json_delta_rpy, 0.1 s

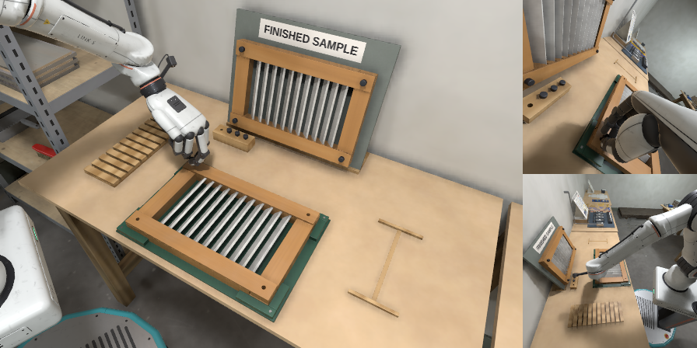R 591 145 76, -9 0 -100, 42 -91 -3, 5, tips 21 54 176, 34 79 178, 9 81 178, -14 60 79, -31 59 72. Base. Camera 335 -557 736, 40 57 -71, 82 -58 0

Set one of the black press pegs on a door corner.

{"arm": {"grip": 0.05, "index": {"index_x": 0.1, "index_y": 1.6, "index_z": -0.2}, "middle": {"middle_x": 0.0, "middle_y": 1.7, "middle_z": -0.2}}}
